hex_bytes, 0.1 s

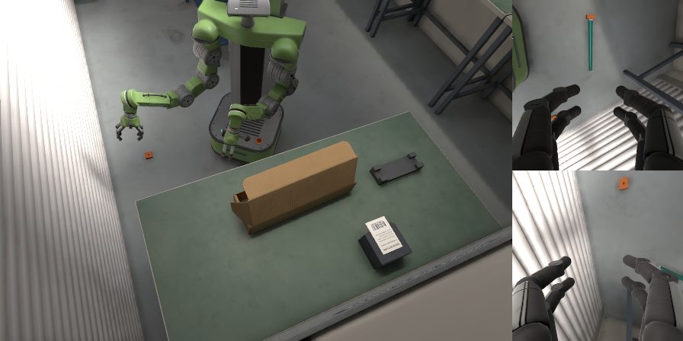R -617 1399 961, -27 94 -21, 92 32 23, 76, tips 19 -46 147, 18 45 147, -18 45 146, -18 -46 147. L -88 1358 842, -21 94 -27, -10 -29 -95, 52, tips 18 34 147, 18 -34 147, -18 -34 147, -18 34 147. Base. Camera 1936, 4 88 48, 100 -4 0

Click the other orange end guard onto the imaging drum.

8108238698008008006508008008008008008008008008008008008008127E485E800800800959800800800800800800800800800800800800800800800
